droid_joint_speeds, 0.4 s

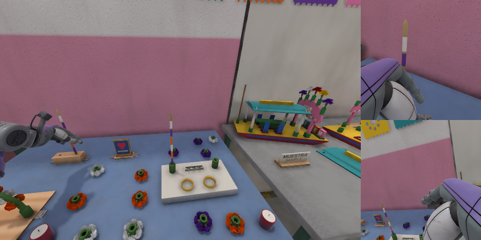R joints 127 119 -51 110 -34 72 -160, 311 -366 409, 17 76 -63, 98 -5 21, 96, tips 15 -12 123, 21 106 124, 4 106 125, -13 107 122. L joints 79 50 -21 87 44 -62 67, 695 365 146, 46 -46 -76, -74 -67 -5, 10, tips 15 -29 124, 15 -65 125, 6 -43 74, -10 -40 66. Torso joints 295. Base. Head -6 26. Camera 212 -10 448, 90 -9 -43, -10 -99 0

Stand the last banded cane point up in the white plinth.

[0.00, 0.00, 0.00, 0.00, 0.00, 0.00, 0.00, 0.00, 0.000, 0.000, 0.000, 0.000, 0.000, 0.000, 0.000, 0.000, 0.000, 0.000, 0.000, 0.000, 0.02, -0.02, 0.04, -0.17, -0.31, -0.01, 0.24, 0.89, 0.000, 0.000, 0.000, 0.000, 0.000, 0.000, 0.000, 0.000, 0.000, 0.000, 0.000, 0.000, 0.000, 0.000, 0.000, 0.000, 0.00, 0.00]
